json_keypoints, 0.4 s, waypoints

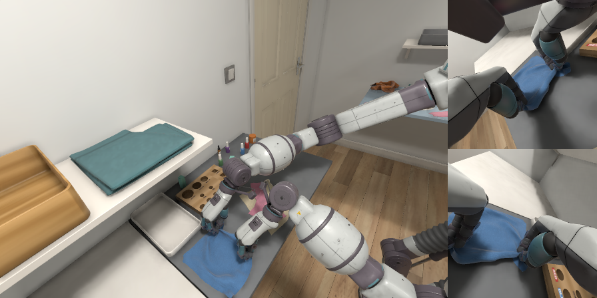R 849 144 31, 1 2 -100, 70 72 2, 0, tips 18 55 150, 30 66 153, 6 68 154. L 710 202 34, 2 2 -100, -69 -72 -3, 0, tips 16 -58 150, 28 -66 154, 6 -67 154. Base. Camera 624 604 755, 27 -78 -57, -96 -27 -9
{"right": {"points": [847.7, 142.3, 151.3, 842.4, 137.3, 31.1, 856.4, 151.6, 31.5], "thumb": [18.1, 54.8, 150.4], "index": [29.6, 66.5, 153.4], "middle": [6.2, 68.4, 154.1]}, "left": {"points": [707.3, 199.3, 154.1, 703.2, 194.7, 33.8, 717.0, 209.1, 34.5], "thumb": [15.8, -57.7, 149.6], "index": [28.3, -65.6, 153.6], "middle": [5.9, -67.4, 154.5]}, "base": [0.0, 0.0, 0.000]}

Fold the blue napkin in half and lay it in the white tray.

{"right": {"points": [848.3, 141.1, 174.3, 840.8, 133.7, 54.3, 854.6, 148.1, 54.3], "thumb": [26.1, 84.4, 135.6], "index": [28.8, 45.8, 143.5], "middle": [6.9, 56.4, 148.0]}, "left": {"points": [708.7, 198.6, 177.0, 701.6, 191.6, 57.0, 715.4, 206.0, 57.0], "thumb": [25.5, -85.4, 135.8], "index": [29.1, -43.4, 142.8], "middle": [6.6, -55.7, 148.0]}, "base": [-0.1, 0.0, 0.000]}
